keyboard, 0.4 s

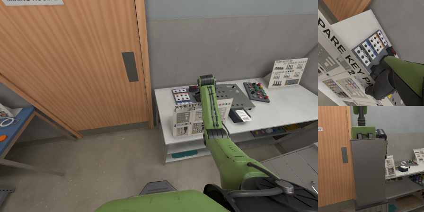R 300 551 475, 43 84 -34, -15 43 89, 0, tips 17 38 124, 25 52 125, 8 50 125, -10 43 56. Base. Camera 820, 0 76 65, 100 0 0

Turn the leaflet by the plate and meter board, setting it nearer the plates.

> r10 s3 k1
